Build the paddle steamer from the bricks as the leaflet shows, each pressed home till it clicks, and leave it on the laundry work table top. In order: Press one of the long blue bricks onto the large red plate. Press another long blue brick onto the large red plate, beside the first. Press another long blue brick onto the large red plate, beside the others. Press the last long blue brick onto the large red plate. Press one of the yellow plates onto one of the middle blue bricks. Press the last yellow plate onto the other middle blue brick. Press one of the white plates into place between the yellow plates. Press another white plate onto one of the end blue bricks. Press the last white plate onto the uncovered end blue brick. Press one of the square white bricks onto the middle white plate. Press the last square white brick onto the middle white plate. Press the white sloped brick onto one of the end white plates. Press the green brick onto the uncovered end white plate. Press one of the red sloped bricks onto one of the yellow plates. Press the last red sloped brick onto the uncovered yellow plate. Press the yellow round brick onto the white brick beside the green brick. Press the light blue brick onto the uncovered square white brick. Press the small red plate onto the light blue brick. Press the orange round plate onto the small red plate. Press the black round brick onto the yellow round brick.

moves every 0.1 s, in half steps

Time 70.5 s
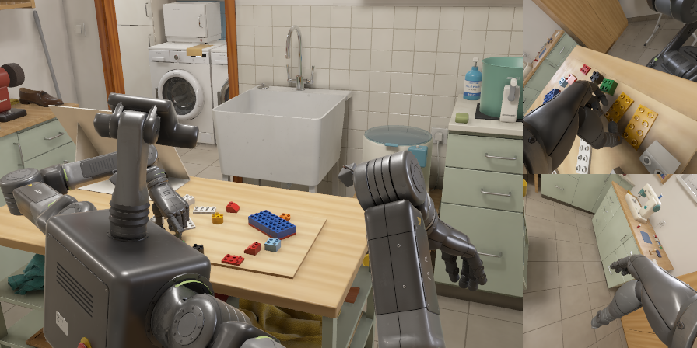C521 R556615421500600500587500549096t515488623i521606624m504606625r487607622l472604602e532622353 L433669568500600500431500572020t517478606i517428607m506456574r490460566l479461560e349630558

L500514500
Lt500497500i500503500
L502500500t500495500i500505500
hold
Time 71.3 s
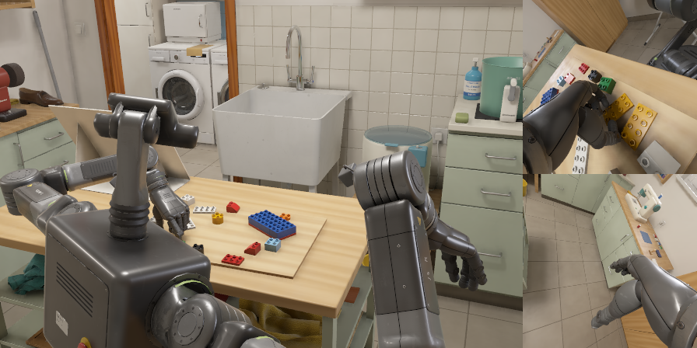C521 R556615421500600500587500549096t515488623i521606624m504606625r487607622l472604602e532622353 L433671568500600500431500572016t517475606i518432607m506456573r490460565l479461559e349630558

Lt500494499i500506499m500500497r500500497
Lm500500497r500500497l501499497
Li501506498m500500497
Lm500500497r500500497l500500498
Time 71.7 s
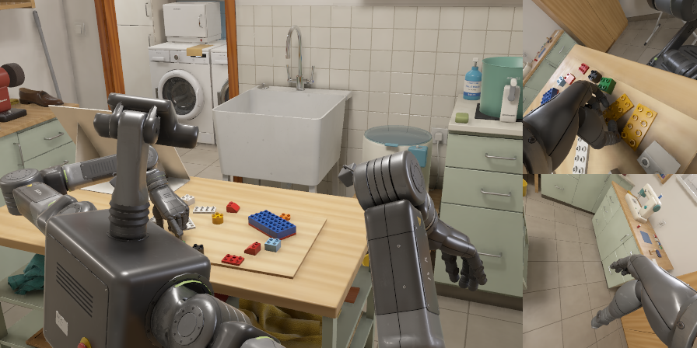C521 R556615420500600500587500549096t515488623i521606624m504606625r487607622l472604602e532622353 L433671568500600500431500572015t517475607i517433608m506456569r490460561l479460555e349630558

L500496500t501494498m500500497r500500497l500500498
L500478500
L502454502500498500500m500500497r500499497l500499498
L519436504500490500500
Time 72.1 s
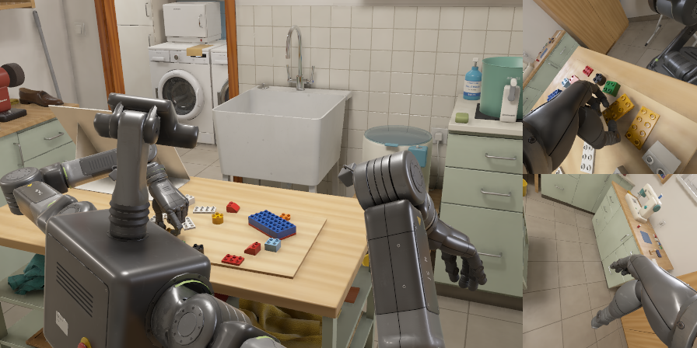C521 R556615421500600500587500549096t515488623i521606624m504606625r487607622l472604602e532622353 L433667568500600500430500572015t517475607i517433608m506456566r491459558l479460553e349630558

L539432510500478500500
L576452520500462500500m500499498r499499499l500499499
L608476531500446500500e554458541
Re496496498 L620494536500438500500e560452538
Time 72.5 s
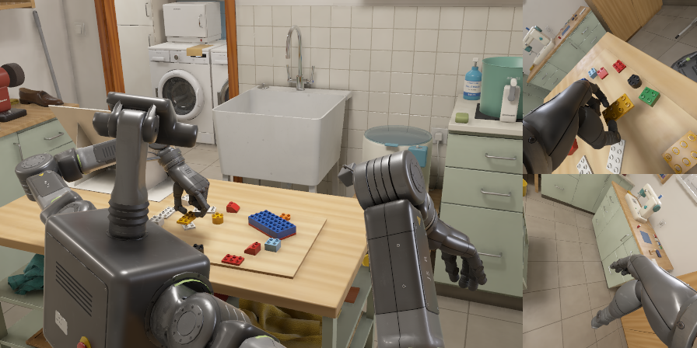C521 R556615421500600500587500549096t515488623i521606624m504606625r487607622l472604602e532621352 L451656573500600500411500546016t517475607i517433608m506455563r490458556l478458551e357623565

L620498534500434500500r500499499e564454534
L616500533500432498500e569458531
L616500533502432498500e577454528
L616498532502430498500e591446525
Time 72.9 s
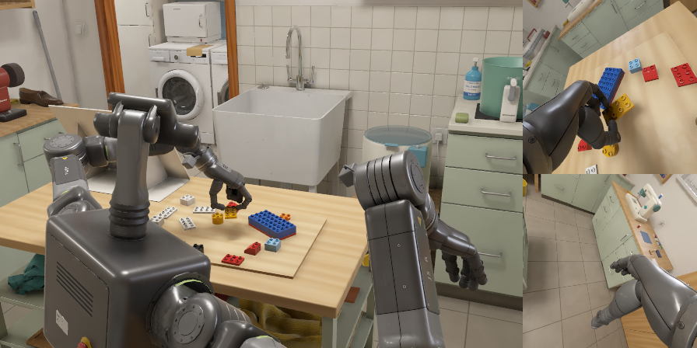C521 R556615421500600500587500549096t515488623i521606624m504606625r487607622l472604602e532622353 L476657580499600499400499498016t517475607i517433608m506455563r490457556l478458551e373613572

L618498532502432498500
L610500531502442498500
L595506527502452498500
L572514521502464498500
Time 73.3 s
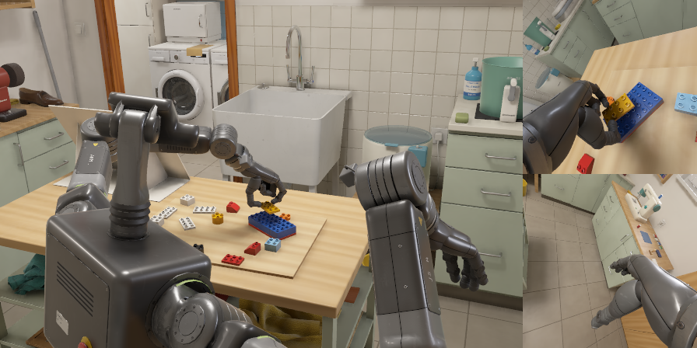C521 R557615421500600500587500549096t515488623i521606624m504606625r487607622l472604602e532622353 L499657586500600499409500459016t517475607i517433608m506455563r490457556l478458551e395604575

L552522515504474500500
L527524511502484500500
L509520505502492500500e520494498
L498510502502496498500e506498499
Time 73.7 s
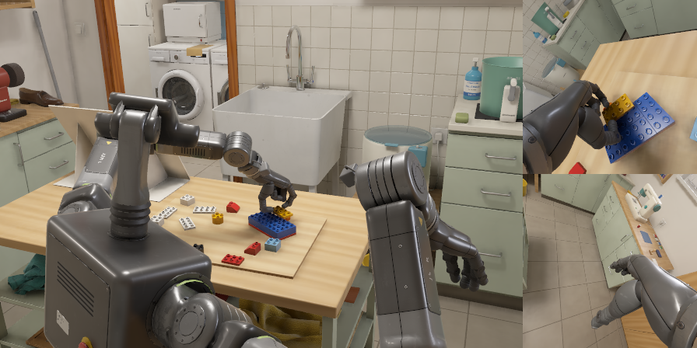C521 R557615421500600500587500549096t515488623i521606624m504606625r487607622l472604602e532622353 L504662588500600500413500450016t517475607i517433608m506455563r490457556l478458551e404602575

hold
hold
L498498500500500500500
hold
hold
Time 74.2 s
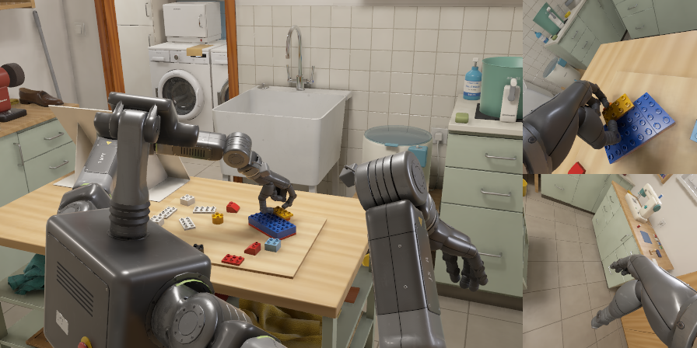C521 R557615421500600500587500549096t515488623i521606624m504606625r487607622l472604602e532622353 L504662588500600500414501450016t517475607i517433608m506455563r490457556l478458551e404602575

L498498498
hold
L498500498
L496502498498500502500
L496506498
L498508498
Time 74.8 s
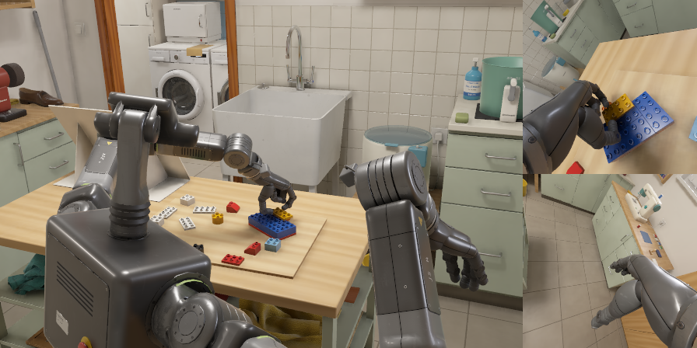C521 R557615421500600500587500549096t515488623i521606624m504606625r487607622l472604602e532622353 L504663588499600500414499450016t517475607i517433608m506455563r490457556l478458551e405603575

L498506498
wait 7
L496498500
hold
hold
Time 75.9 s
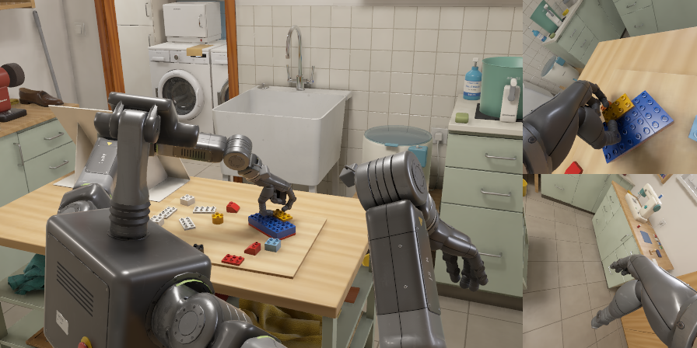C521 R557615421500600500587500549096t515488623i521606624m504606625r487607622l472604602e532622353 L504664588499600500414499450016t517475607i517433608m506455563r490457556l478458551e405603575

L496498498
hold
hold
L498500500
L498502500t500495498i500504499
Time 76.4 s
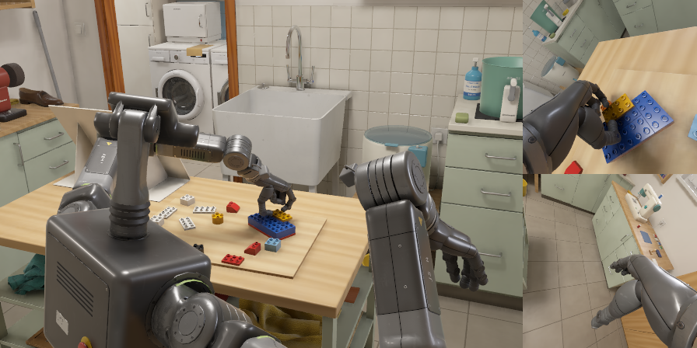C521 R557615421500600500587500549096t515488623i521606624m504606625r487607622l472604602e532622353 L504664587499600500414499450016t517475607i517433608m506455563r490457556l478458551e404603575

L498500500t500498499i500501499
L498496500t500501500i500499500
L498490500t500502500i500499500
L498482500t500503500i500498500
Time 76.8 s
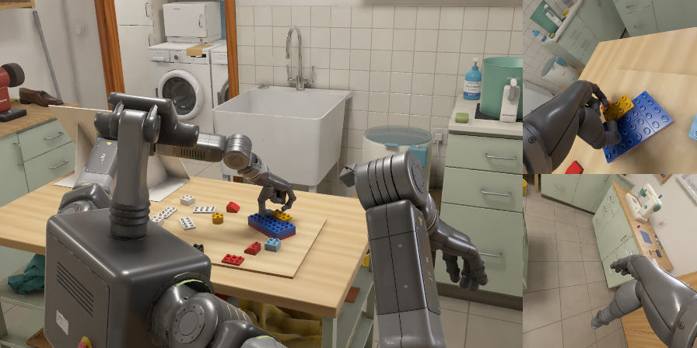C521 R557615421500600500587500549096t515488623i521606624m504606625r487607622l472604602e532622353 L504664588499600499414499450017t517476607i517432608m506455563r490457556l478458551e404603575

L498478500t499506500i499493500m500501505r500502503l500500502
L496478496t498511504i498488503m500501506r500502506l500501503
L484482480t498511507i498488507m500500506r500501505l501503504
L472486465500500498500m500500506r500500503l501502505e472492497
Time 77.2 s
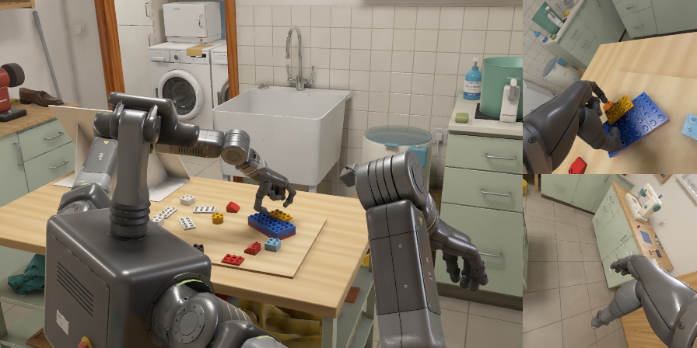C521 R557615421500600500587500549096t515488623i521606624m504606625r487607622l472604602e532622353 L502659585500600500414499450035t515488612i515418613m506456569r490459561l479461555e403602575

L466492457t499503503m500500505r500500502l500500503e465490495
L466500459r500500502l500500503
L477502474t500500501m500500502r500500502
Lr500500502
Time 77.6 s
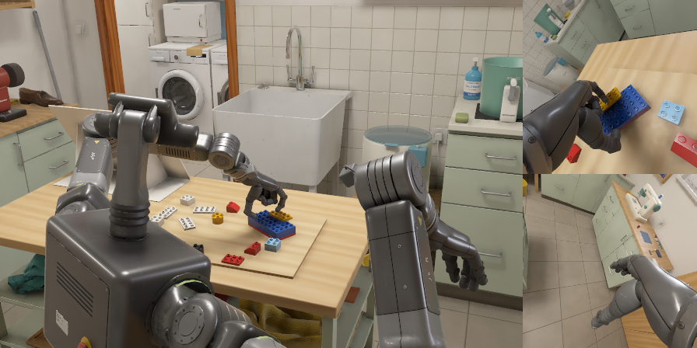C521 R556615421500600500587500549096t515488623i521606624m504606625r487607622l472604602e532622353 L496659578500600500414500449038t515489614i515417615m506456574r490459564l479461559e397601574

Lr500500502l500500501
hold
hold
L498500498
L498512498
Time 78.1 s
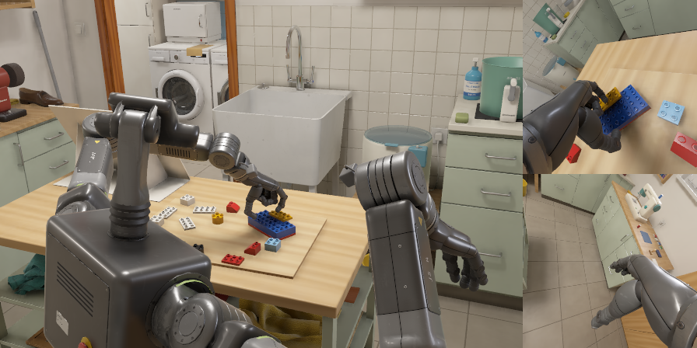C521 R556615421500600500587500549096t515488623i521606624m504606625r487607622l472604602e532622353 L497659578500600499414500449037t515489614i515417615m506456574r490459565l478461559e397601574

L498524500
L498528500
L496530500
L496526500i500497502
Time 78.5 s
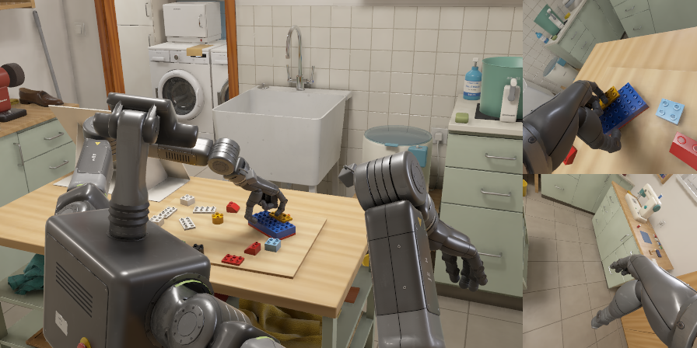C521 R556615420500600500587500549096t515488623i521606624m504606625r487607622l472604602e532622353 L497662578502600500414501450036t515489614i515420613m506456574r490459565l478461559e397603575

L496524500
L496526500i500495504
hold
Li500494505
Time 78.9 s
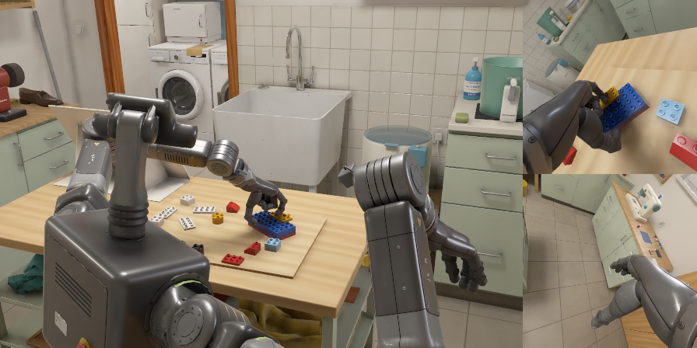C521 R556615420500600501587500549096t515488623i521606624m504606625r487607622l472604602e532622353 L497663578503600501414504449036t515489614i515420613m506456574r490459565l478461559e396603575

hold
Li501493504
Li501492504
Li501491504
L498518502
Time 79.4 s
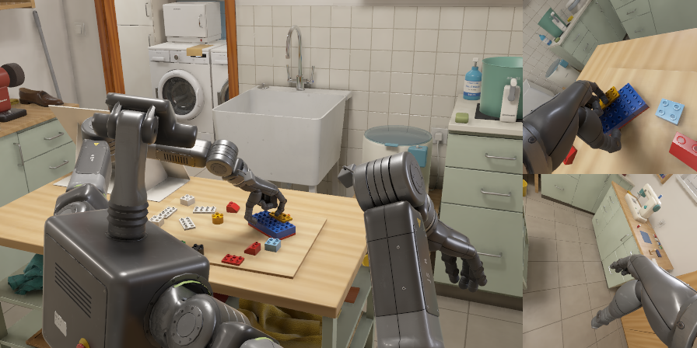C521 R556615420500600501587500549096t515488623i521606624m504606625r487607622l472604602e532622353 L497662578504600502414504449036t515489614i515419614m506456574r490459565l478461559e396603575

L498508502i501490504
L498500502i501490503
L498494502t500498496i500498498
L498478500t501492492i501511491
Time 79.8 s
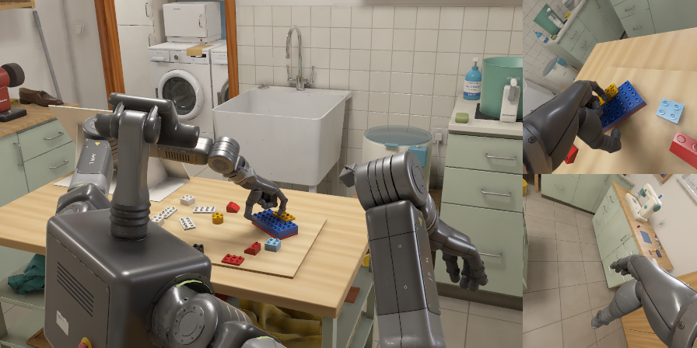C521 R557615421500600500587500549096t515488623i521606624m504606625r487607622l472604602e532622353 L496661578501600500414500449037t515488612i515414615m506456574r490459565l478461559e396603575

L492464499500502502500t502490493i501515491
L463462494500510500500t499500500i500501501
L431470489500516500500t500498499i500502498m500500498r500500499l501500499e425510492
L398482484500526500500t501497498i500501497m499500500r500500501l501500500e396528484
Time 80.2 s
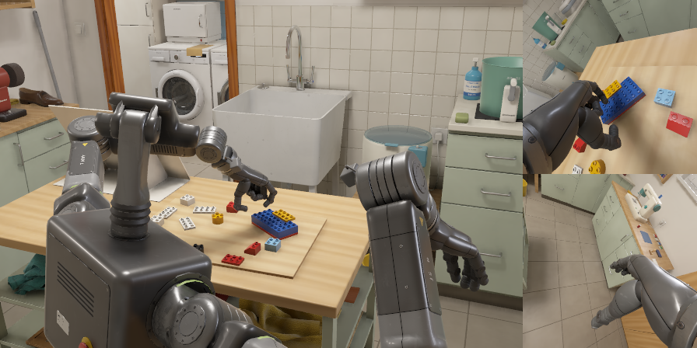C521 R557615421500600500587500549096t515488623i521606624m504606625r487607622l472604602e532622353 L489655577501600500411501455028t515483609i516422611m506456574r490459565l479461559e388603574

L375492478500534502500t501498498i500502496m500500501
L365500477498538502500t501498499i501503499m500500501
L365500477498542500500t500501500
L365500477500544500500t500498499i501504499m500500498r500500498l500500498
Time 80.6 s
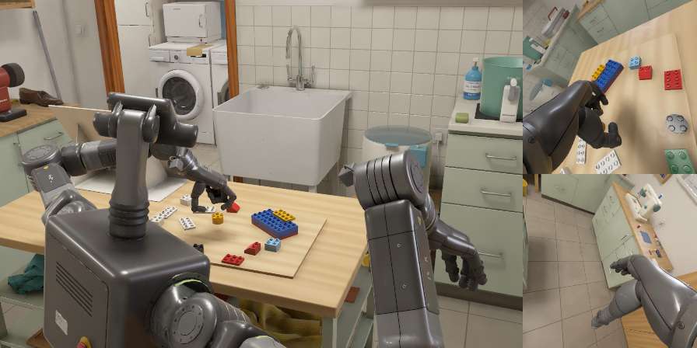C521 R556615421500600500587500549096t515488623i521606624m504606625r487607622l472604602e532622353 L459654572501600500401501484023t517480606i517427607m506456574r490459566l479461559e361618566

L365500477500544502500t499500500i500501500m501500500r500501500l499500500
L365500477498544502500i500501500m500500501l500500501
L369502477498542502500t500497500i500504500m500500499r500500499l500500499e445594433
L381512480500536502500t501499500i500500501m499500500r500499500l501500500e459588436
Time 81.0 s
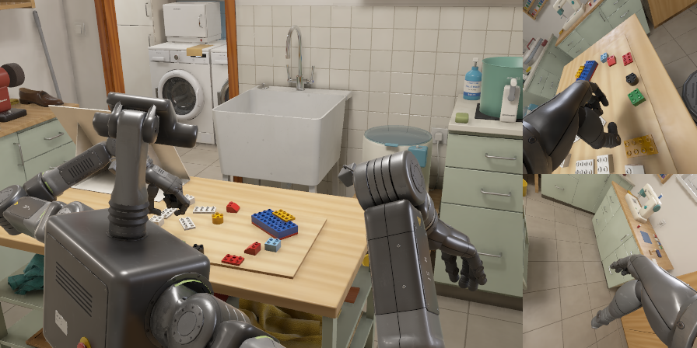C521 R556615420500600500587500549096t515488623i521606624m504606625r487607622l472604602e532622353 L431654567502600501401501515019t516478606i517431607m506456573r490460565l479461559e344639552

L402524484500528502500e472570443
L431536489498520504500m500500501r500500501l500500501e477546452
L459544494498514504500e486532465
L482538498
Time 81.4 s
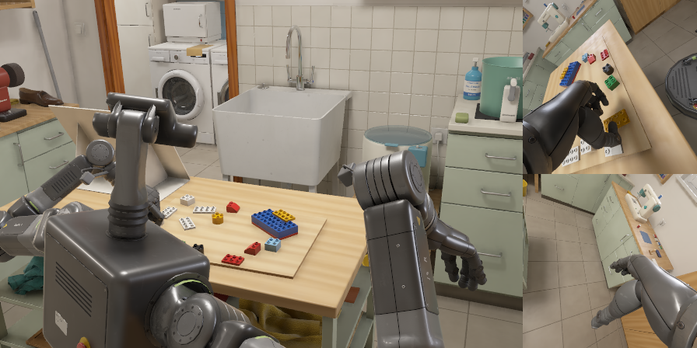C521 R556615420500600501587500549096t515488623i521606624m504606625r487607622l472604602e532622353 L418662564501600500404501528020t517478606i517428608m506456574r490460566l479461559e339652541

L496526500
L500512502
hold
hold
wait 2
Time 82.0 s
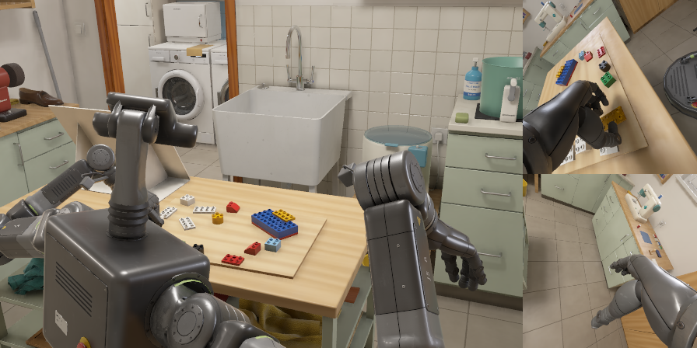C521 R556615420500600500587500549096t515488623i521606624m504606625r487607622l472604602e532622353 L417665565500600500404500528020t517478606i517428608m506456574r490460566l479461559e338653539

L502500500500502500500
L502502500
L502514502
L504528502
